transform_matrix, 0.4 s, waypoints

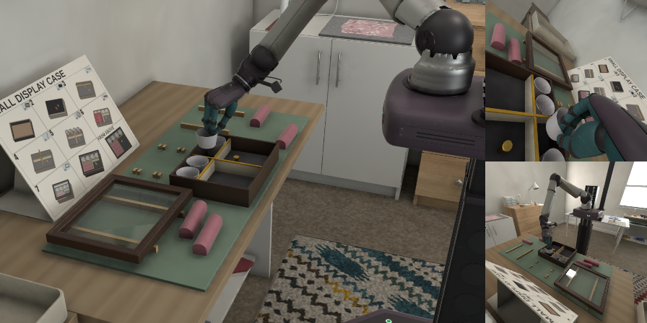R 604 -55 907, 24 12 -96, 51 83 23, 1, tips 15 39 125, 23 55 125, 7 54 126, -10 42 56, -22 42 51. Base. Camera 55 1248 1599, 30 -82 -49, -94 -34 0
matrix: -0.826 0.507 0.244 0.604 0.545 0.829 0.122 -0.055 -0.140 0.234 -0.962 0.907; gripper: 0.001; thumb: 0.015 0.039 0.125; index: 0.023 0.055 0.125; middle: 0.007 0.054 0.126; ring: -0.010 0.042 0.056; little: -0.022 0.042 0.051
base: 0.000 0.000 0.000

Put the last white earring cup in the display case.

matrix: -0.830 0.498 0.251 0.605 0.538 0.834 0.125 -0.055 -0.147 0.239 -0.960 0.890; gripper: 0.000; thumb: 0.016 0.048 0.121; index: 0.023 0.051 0.123; middle: 0.006 0.049 0.124; little: -0.021 0.042 0.051
